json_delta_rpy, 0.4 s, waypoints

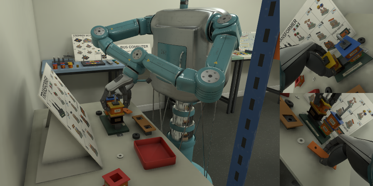R 359 -87 21, 3 0 -100, 100 1 3, 25, tips 15 26 124, 22 65 125, 4 66 126. L 477 47 106, 0 0 -100, -97 24 0, 57, tips 15 -9 125, 21 -81 126, 4 -81 125. Base. Camera 875 747 451, -56 -75 -34, -80 59 2

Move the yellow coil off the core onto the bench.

{"right": {"position": {"x": 0.1, "y": -0.6, "z": 0.1}, "rotation": {"roll": 0.0, "pitch": -0.1, "yaw": -0.2}, "grip": 0.11, "thumb": {"thumb_x": 0.8, "thumb_y": 14.3, "thumb_z": -3.8}, "index": {"index_x": -1.0, "index_y": -9.0, "index_z": -2.1}, "middle": {"middle_x": 0.2, "middle_y": -5.5, "middle_z": -2.1}}, "left": {"position": {"x": 0.0, "y": 0.0, "z": 1.3}, "grip": 0.38, "thumb": {"thumb_x": 1.0, "thumb_y": -21.8, "thumb_z": -3.1}, "index": {"index_x": -0.9, "index_y": 16.3, "index_z": -1.9}, "middle": {"middle_x": 0.0, "middle_y": 9.2, "middle_z": -1.9}}, "base": {"forward": -0.5, "left": 0.4, "turn_left": 0.0}}
